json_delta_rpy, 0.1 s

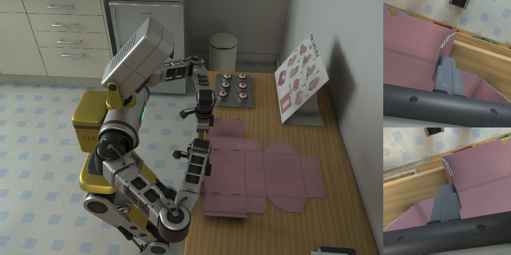R 314 -117 69, -7 7 -99, 5 100 7, 0. L 312 126 70, -7 -7 -99, -7 100 -7, 0. Base. Camera 377 -956 1140, -7 73 -68, 100 9 -1

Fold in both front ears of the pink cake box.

{"right": {"position": {"x": 0.8, "y": 5.7, "z": -4.5}, "rotation": {"roll": 2.0, "pitch": 0.2, "yaw": -1.5}}, "left": {"position": {"x": 1.2, "y": -5.4, "z": -4.5}, "rotation": {"roll": -2.0, "pitch": 0.2, "yaw": 1.5}}}
